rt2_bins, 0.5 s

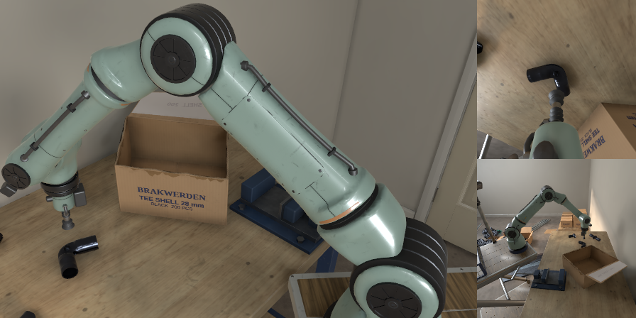R 798 -369 87, 2 -1 -100, 35 -94 1, 40. Camera 547 363 731, -10 -83 -55, -99 9 5

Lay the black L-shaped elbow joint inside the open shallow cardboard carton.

0 132 126 123 128 131 128 0
